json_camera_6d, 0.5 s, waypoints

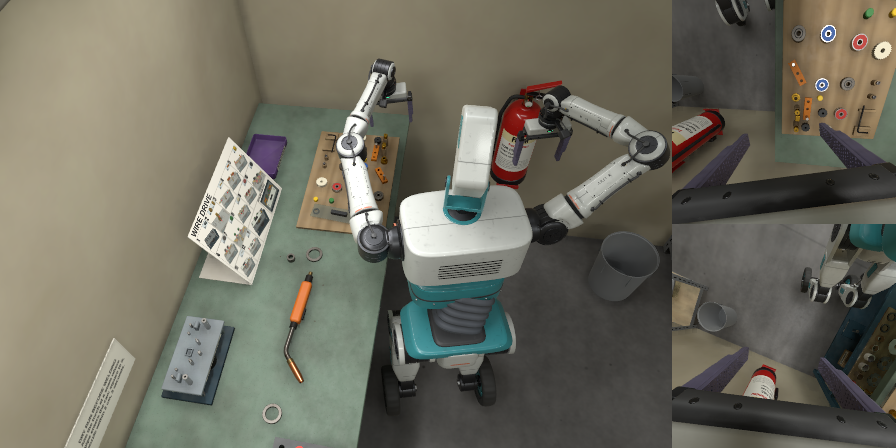R 660 -216 1784, 7 57 82, -99 11 1, 128. L 198 -374 1952, 18 45 87, -98 9 16, 128. Base. Camera 1600, -7 -57 -82
{"right": {"position": [0.660, -0.216, 1.784], "rotation": [0.081, 0.812, -0.577, -0.994, 0.109, 0.013], "gripper": 0.128}, "left": {"position": [0.198, -0.374, 1.952], "rotation": [0.008, 0.887, -0.462, -0.984, 0.090, 0.155], "gripper": 0.128}, "base": [0.000, 0.000, 0.000]}

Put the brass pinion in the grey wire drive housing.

{"right": {"position": [0.660, -0.216, 1.784], "rotation": [0.081, 0.812, -0.577, -0.994, 0.108, 0.013], "gripper": 0.128}, "left": {"position": [0.170, -0.356, 1.931], "rotation": [0.352, 0.752, -0.557, -0.933, 0.329, -0.145], "gripper": 0.128}, "base": [0.000, 0.000, 0.000]}
